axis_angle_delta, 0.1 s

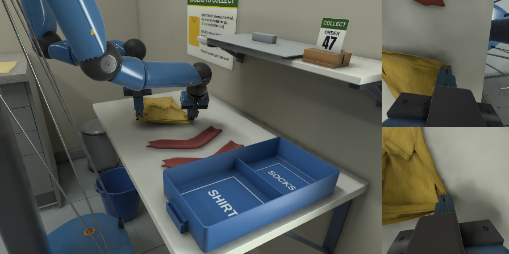R 516 -37 848, 13 49 -86, 95 -31 -4, 3. L 330 17 877, 0 1 -100, -94 33 0, 3. Base. Camera 73 -860 1257, 43 79 -44, 88 -47 1

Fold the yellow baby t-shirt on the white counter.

right position: 0.0 0.0 0.0; rotation: -0.14 -0.28 0.95 0.1; gripper: 0.1
left position: 0.5 -0.5 -0.1; rotation: -0.31 -0.15 -0.94 0.1; gripper: 0.3
base: 0.0 0.0 0.0
